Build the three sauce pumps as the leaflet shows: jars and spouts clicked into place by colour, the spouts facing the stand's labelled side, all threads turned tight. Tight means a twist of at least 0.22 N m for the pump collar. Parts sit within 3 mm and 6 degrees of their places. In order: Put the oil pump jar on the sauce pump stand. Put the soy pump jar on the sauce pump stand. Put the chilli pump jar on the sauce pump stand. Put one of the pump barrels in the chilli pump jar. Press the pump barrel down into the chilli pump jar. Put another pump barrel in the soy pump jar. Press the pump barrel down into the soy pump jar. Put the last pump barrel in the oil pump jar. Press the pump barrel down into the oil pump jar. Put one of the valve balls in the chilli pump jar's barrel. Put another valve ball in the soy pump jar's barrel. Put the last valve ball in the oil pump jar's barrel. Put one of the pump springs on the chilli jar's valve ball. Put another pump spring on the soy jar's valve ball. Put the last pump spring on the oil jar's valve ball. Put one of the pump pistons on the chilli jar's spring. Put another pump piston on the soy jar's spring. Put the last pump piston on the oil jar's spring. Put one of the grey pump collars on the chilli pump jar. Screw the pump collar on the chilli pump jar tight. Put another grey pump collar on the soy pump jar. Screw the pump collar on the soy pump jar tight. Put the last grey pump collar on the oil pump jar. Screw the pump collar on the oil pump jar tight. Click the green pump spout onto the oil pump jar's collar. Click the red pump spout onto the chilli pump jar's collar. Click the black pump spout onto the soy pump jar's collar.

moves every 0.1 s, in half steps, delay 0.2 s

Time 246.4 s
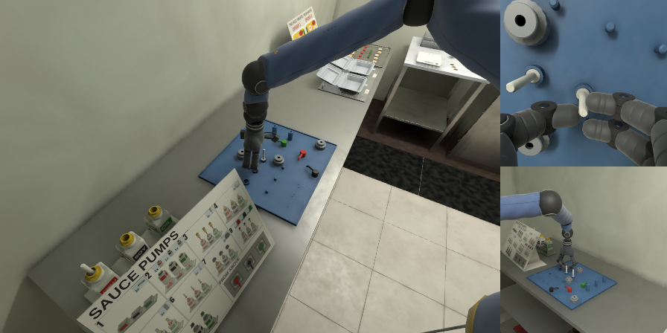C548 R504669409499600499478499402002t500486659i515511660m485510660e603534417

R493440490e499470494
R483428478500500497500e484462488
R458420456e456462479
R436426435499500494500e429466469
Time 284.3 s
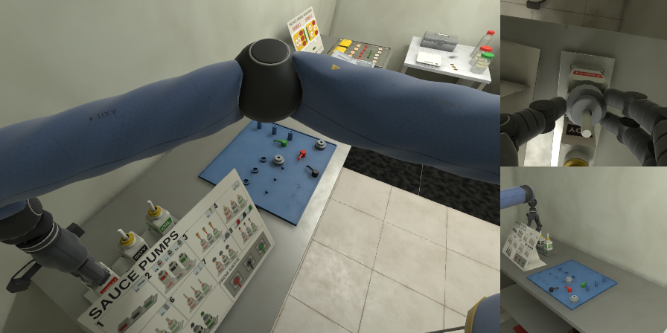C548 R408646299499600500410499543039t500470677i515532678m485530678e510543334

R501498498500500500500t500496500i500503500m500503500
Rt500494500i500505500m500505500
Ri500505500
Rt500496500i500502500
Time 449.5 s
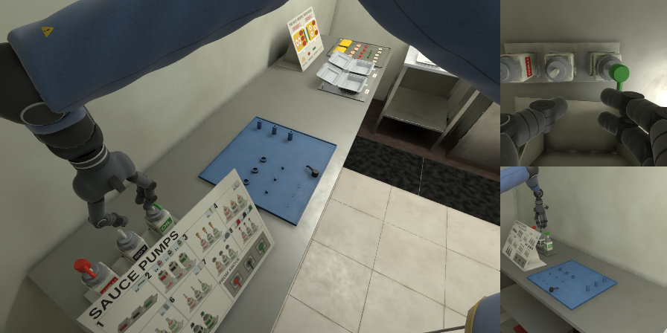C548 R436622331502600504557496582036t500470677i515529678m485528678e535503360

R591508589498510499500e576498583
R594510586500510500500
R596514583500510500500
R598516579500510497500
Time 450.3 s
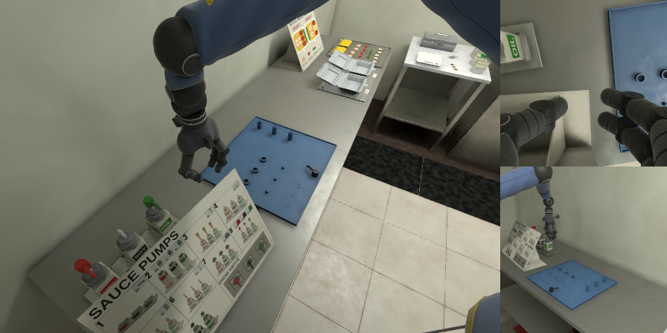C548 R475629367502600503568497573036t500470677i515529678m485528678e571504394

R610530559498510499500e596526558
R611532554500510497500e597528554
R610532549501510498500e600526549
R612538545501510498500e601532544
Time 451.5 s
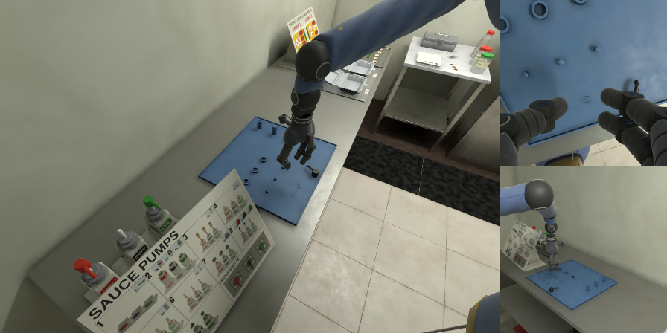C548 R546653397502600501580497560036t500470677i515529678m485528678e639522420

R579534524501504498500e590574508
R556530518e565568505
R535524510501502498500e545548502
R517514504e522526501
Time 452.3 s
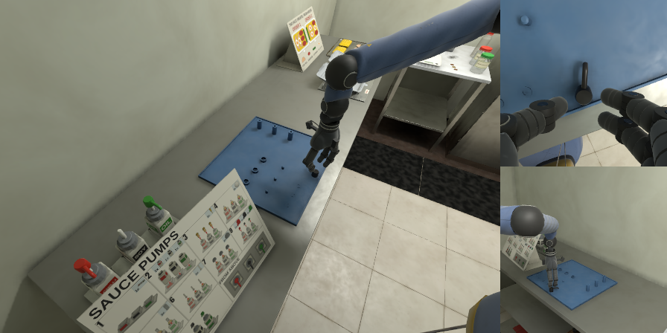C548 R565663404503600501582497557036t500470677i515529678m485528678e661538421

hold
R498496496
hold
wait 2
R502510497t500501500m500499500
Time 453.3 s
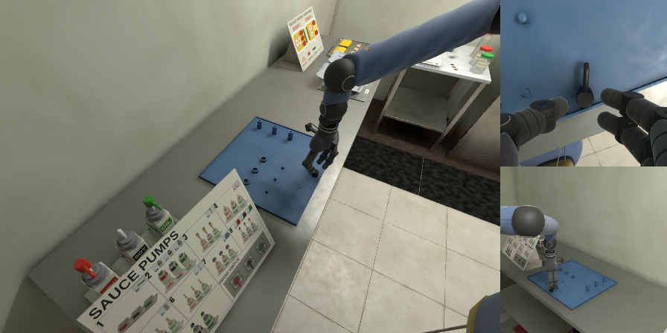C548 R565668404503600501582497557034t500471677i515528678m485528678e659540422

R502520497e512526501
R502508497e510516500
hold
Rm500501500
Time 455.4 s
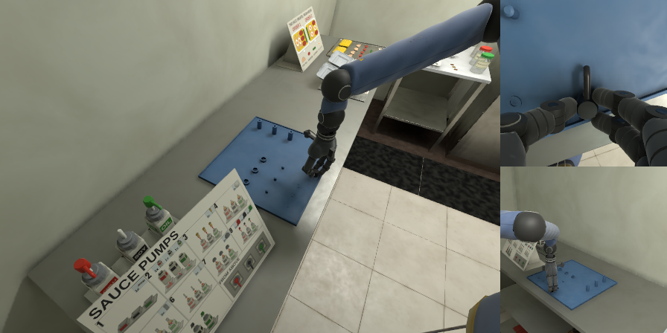C548 R565673404502600501582497557015t500482676i515519678m485520677e659544422

hold
R498484496500502500500t500515494i500487496m500488496
R492468494500504500500t500524489i500480492m500481493
R471456489500510500500t500525487i500479491m500481492
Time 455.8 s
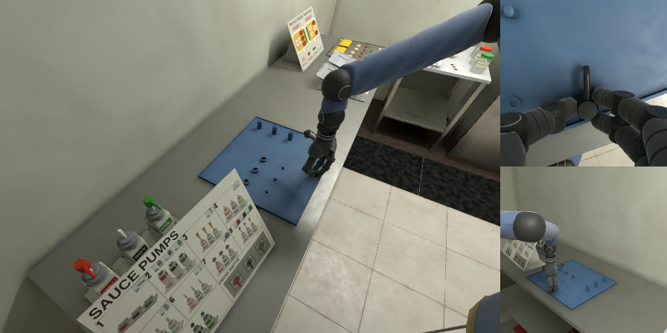C548 R565673404502600501582497557014t500482676i515519678m485519677e659544422

R445452481502516501500t500525487i500478491
R418450474502526501500m500482493
R399448470502534501500t500524488
R389448466499542502500e394466498
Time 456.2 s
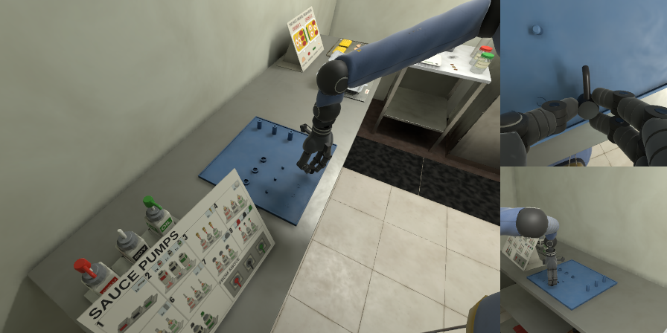C548 R554664401502600502588498547012t500484675i515518678m485518677e650540423

R388448465499546502500e394466494
R388448465500550503500e395472489
R388450465500552503500e397478486
R388450465500554503500e396458478
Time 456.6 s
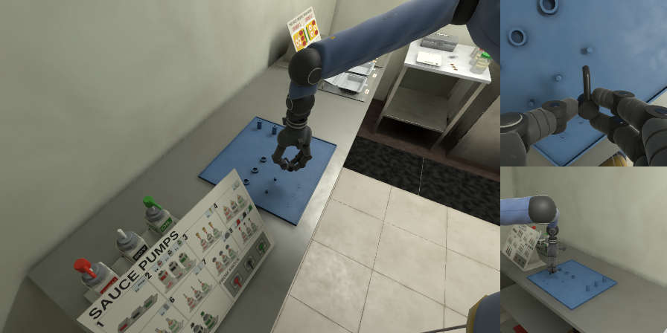C548 R531654394502600501599498516012t500484675i515519678m485518677e627533421

R389452466500558503500e396450470
R389450466500560503500e400464468
R389450466500562503500e401464464
R389450463500564503500e396460456
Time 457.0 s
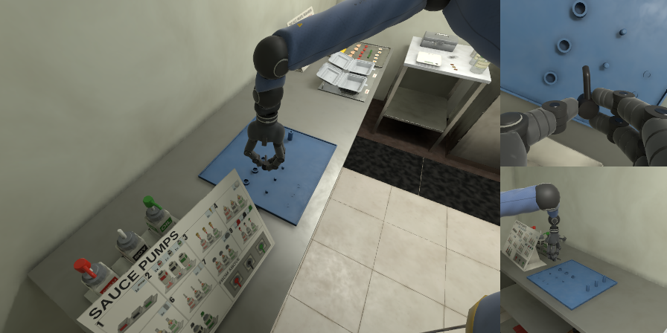C548 R507644388501600500597499475012t500484675i515519678m485517677e605523415

R387450462500566503500e402468455
R390454459499566502500e404488456
R392456455499566502500e402474445
R393458451502566501500e401474439
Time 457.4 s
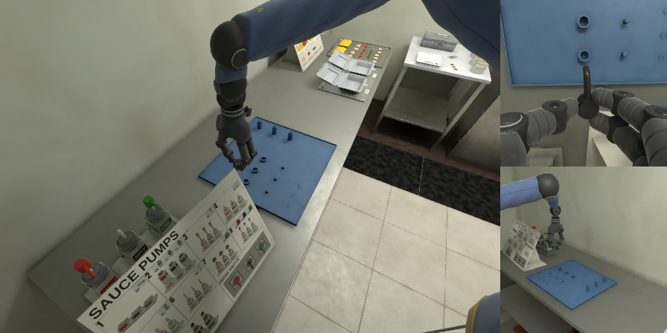C548 R484634380500600499575499434011t500484675i515519678m485517677e584516406

R392458445502566501500e405482437
R394464439499564502500e405480430
R396468436499562502500e406488429
R399470428502560501500e408496425
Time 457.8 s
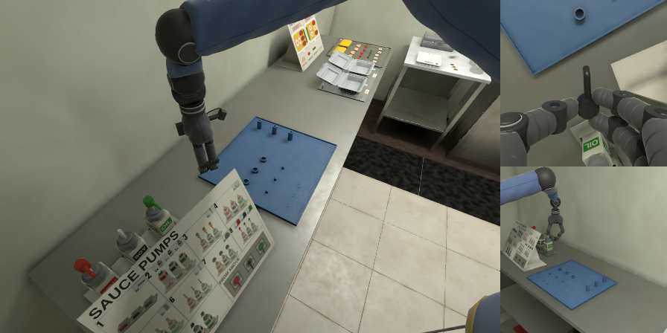C548 R461627370500600498536498407011t500484675i515519678m485516677e564510392

R403476422502560501500e410496419
R409480414499558502500i500477490e413504419
R413484409499554502500e420504416
R418492405499550502500e420506412
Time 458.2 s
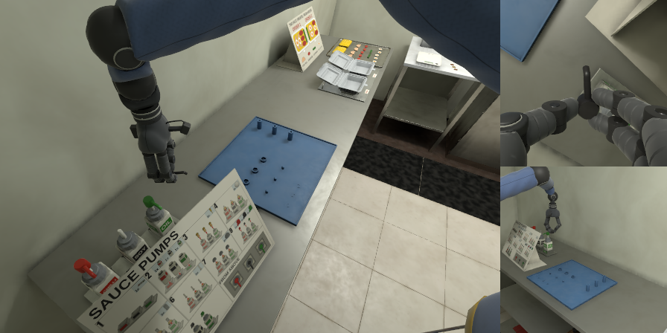C548 R440622354500600498493498400011t500484675i515519678m485516677e545508375

R421494400500548500500e423516411
R425500402500542500500e425534415
R430508409499536502500e431530414
R441518424499528502500e445522422
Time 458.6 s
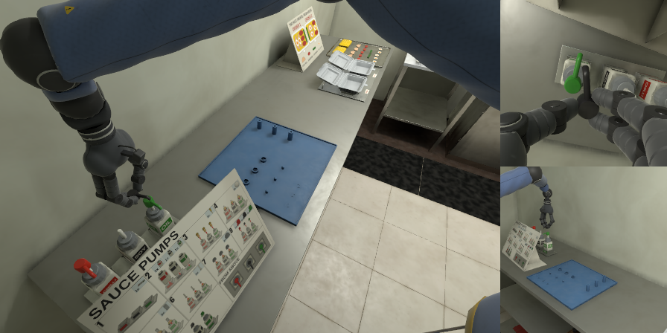C548 R423621335500600497460497408012t500484675i515519678m485517677e529511357

R458524441502522501500e456526437
R477526464502514501500e473532466
R490520483500508503500e483526486
R498510496
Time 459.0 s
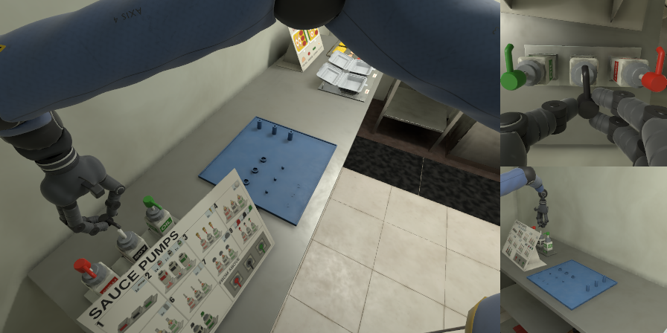C548 R413626322500600497445498416012t500484675i515519678m485517677e521515344

hold
R502498497
R501498496
hold
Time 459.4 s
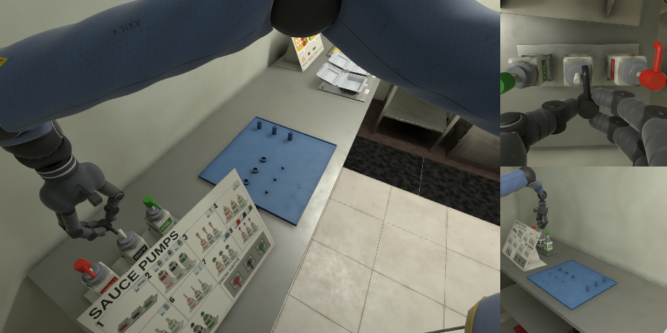C548 R413627322499600497444497417012t500484675i515519678m485517677e520516345

hold
R502498497
hold
R502498497
hold
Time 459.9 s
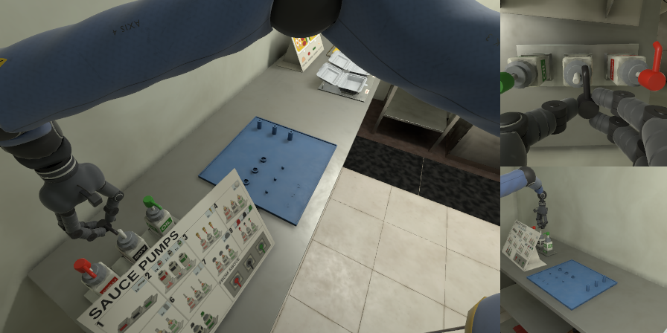C548 R413628322499600497444497417012t500484675i515519678m485517677e520516345

hold
R520500497497504500500
R538500495493508503500
R542500500495508504500
R531502498496504502500
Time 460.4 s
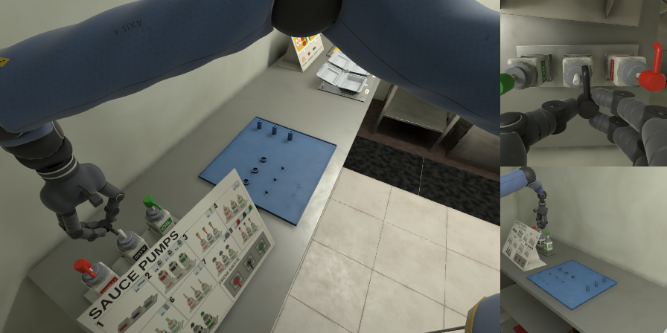C548 R415628322498600496443496418012t500484675i515519678m485517677e524516351

R516504494
R503506495
R501506496
R501506498
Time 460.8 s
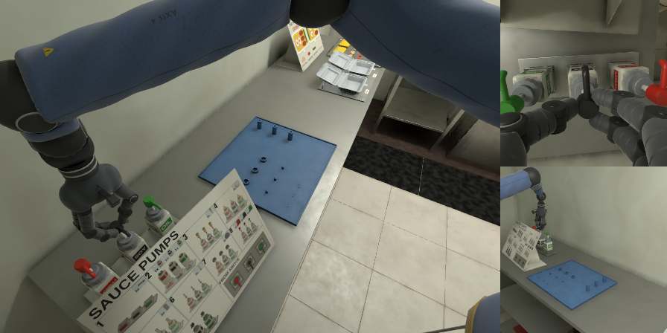C548 R420629322497600493441493420012t500484675i515519678m485517677e526517356

R501504498
R501504498
hold
Rt500523489i500476489
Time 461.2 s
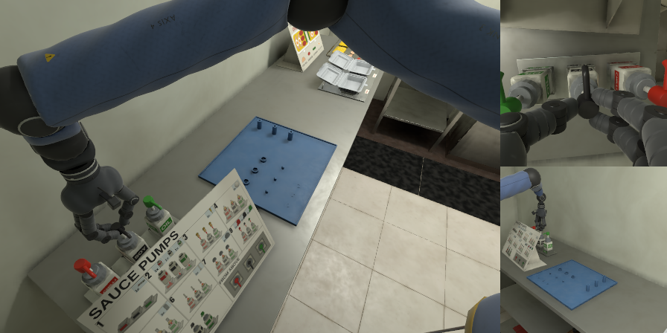C548 R420631322497600493441493420012t500484675i515519678m485517677e526518356

hold
hold
hold
R502504497
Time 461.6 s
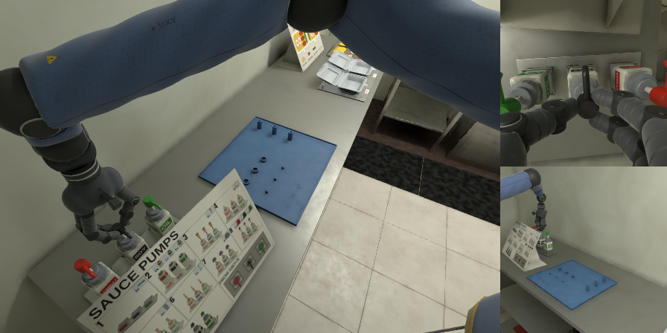C548 R420631322497600493441493420012t500483675i515518677m485517677e526518356

R502510497
R502516497
R500516497
R502516497
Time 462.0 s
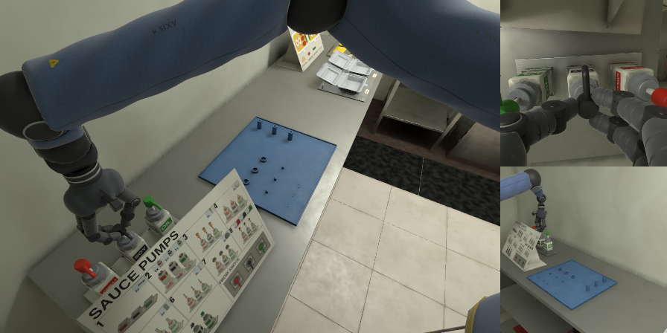C548 R420633322497600493441493420012t500483675i515518677m485517677e526519356

R502520497
hold
Rt500525488i500479492m500482493
R502508497
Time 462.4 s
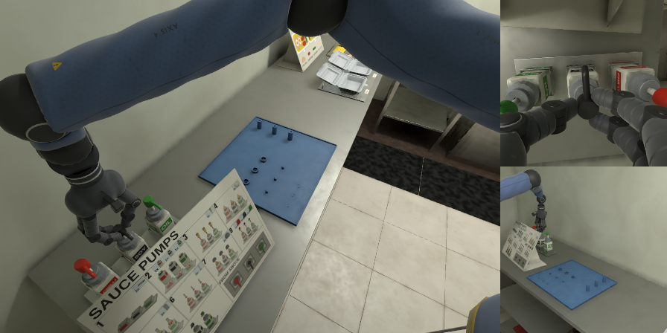C548 R420633322496600493441492420012t500483675i515518677m485517677e526520356

R503498495
R503490495
R502480497
R502476497e499488492
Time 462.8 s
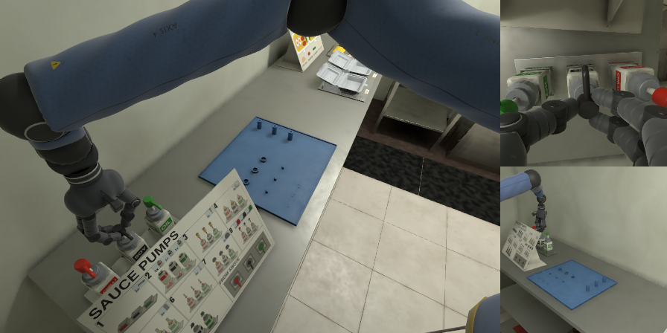C548 R420633322497600493441493420012t500484675i515519678m485518677e526519356

R502480497
R502488497
hold
R502490497
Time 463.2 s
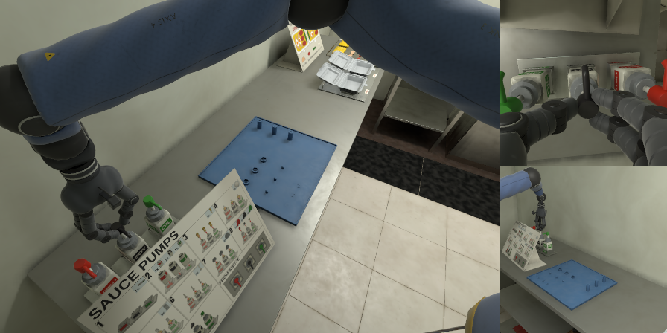C548 R420630322497600493441493420012t500484676i515519678m485518677e526517356

R502490497
hold
hold
R502500497t500520491i500482493m500485494
R502508497500498500500t500514494i500486495m500490496
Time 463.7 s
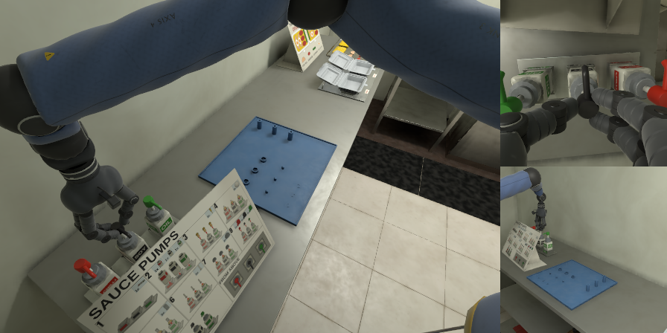C548 R420630322497600493441493420012t500484676i515519678m485518677e527517356

R501514498500496500500t500511496i500489497m500493498
R501518498500496500500t500508497i500491497m500495498
R500512497t500507498i500492498m500496499
Rt500506498i500493498m500497499
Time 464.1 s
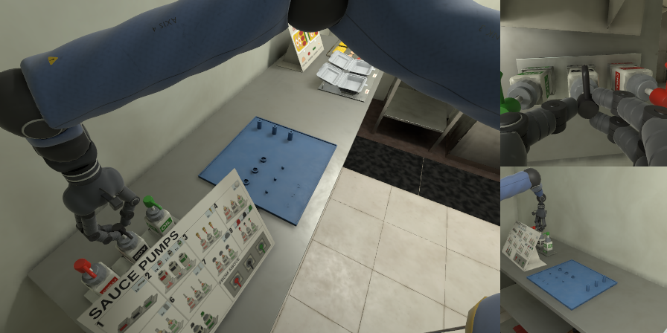C548 R420632322497600493442493419013t500483676i515519678m485518677e526518356

Rt500505498i500494498
Rt500504498i500495498m500498499
Rt500503499i500496499m500498500
Rt500501500i500499500m500499500
Rt500499500i500501500m500501500
Rt500498500i500502500m500502500
Rt500497500i500503500m500504500
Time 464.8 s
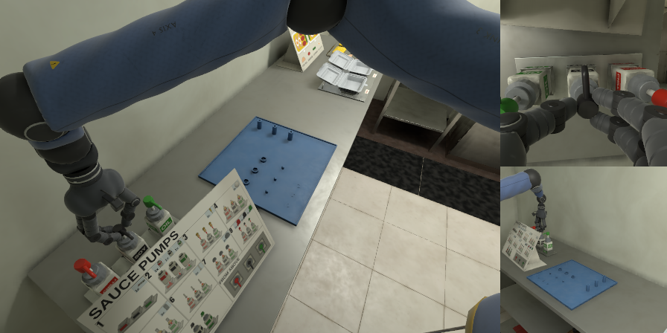C548 R420633322497600493442493419016t500481676i515520679m485519677e526519356

Rt500496500i500504500m500505500
Rt500493500i500506500m500508500
Ri500504500m500505501
Rm500501501
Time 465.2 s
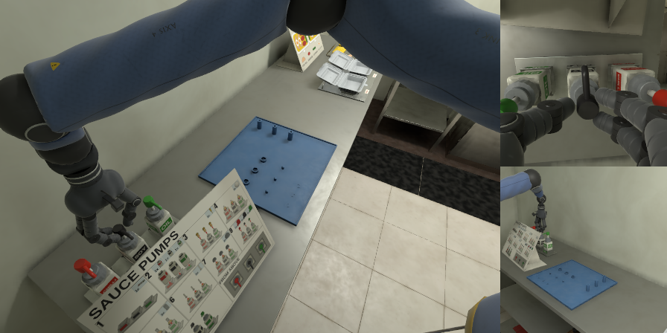C548 R420633322497600493442493419026t500476676i515524679m485524677e526519356

hold
Rm500499500
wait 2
Rt500492500i500508500m500508500
Rt500485500i500515499m500515500
hold
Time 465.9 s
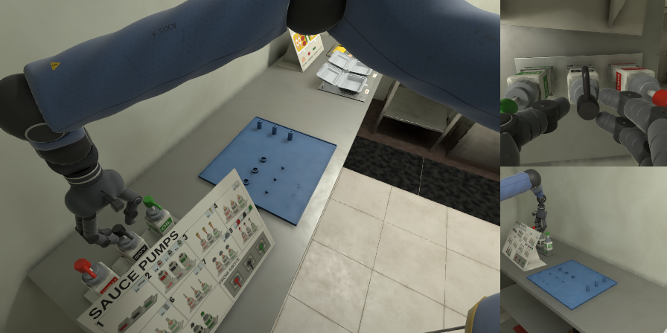C548 R420633322497600493442493419034t500471677i515528679m485527678e526519356

hold
hold
hold
R502488497
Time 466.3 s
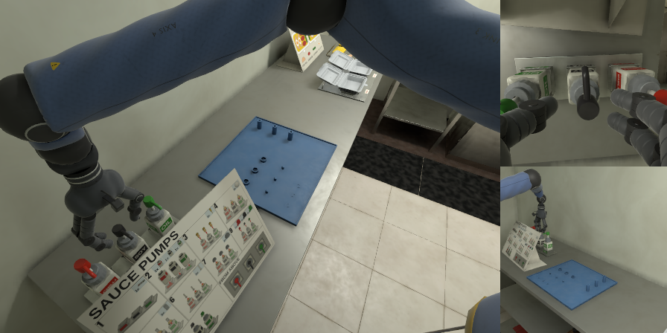C548 R420633322497600493442493419060t500458677i515541678m485541678e526519356

R502470497
R507444500
R519418504e519452501
R542406513
R568408521
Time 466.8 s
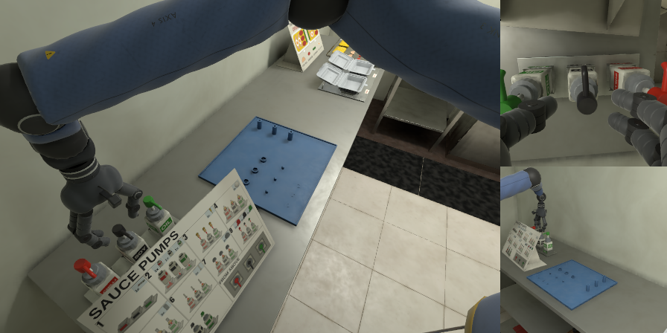C548 R421626322497600493442492419061t500458677i515541678m485541678e529512357

R578422528e561440546
R575440526e558436532
R556464518e542454520
R537486509
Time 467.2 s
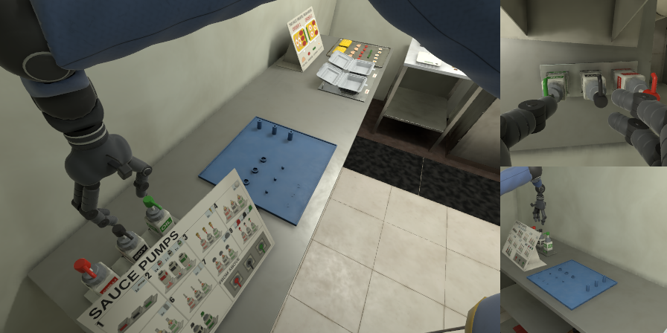C548 R434608327496600493442492419061t500458677i515541678m485541678e542498366

R519498504
hold
R504498498
hold
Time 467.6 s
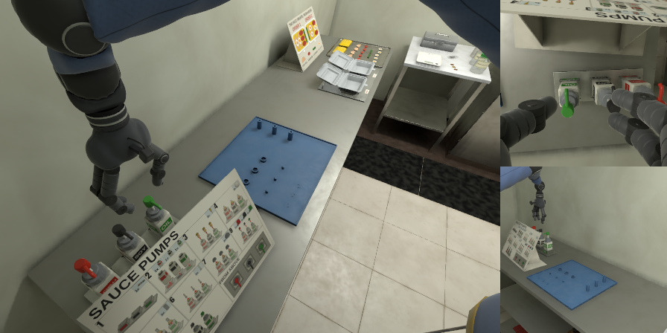C548 R441606329497600493442492419061t500458677i515541678m485541678e547495369

hold
hold
hold
hold
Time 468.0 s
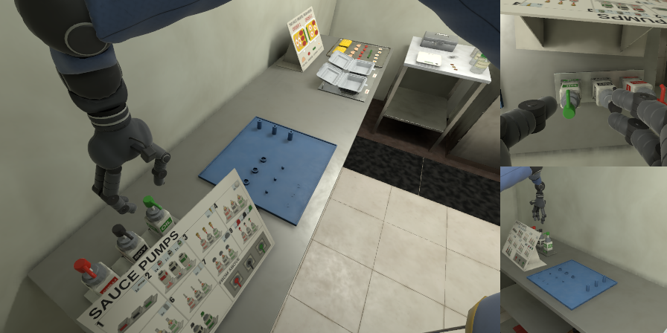C548 R442606329497600493442493419061t500458677i515541678m485541678e547495369

hold
hold
hold
hold
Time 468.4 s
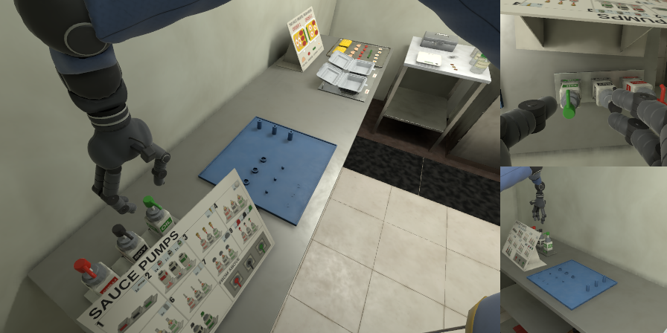C548 R442606329497600493442493419061t500458677i515541678m485541678e547495369

hold
hold
hold
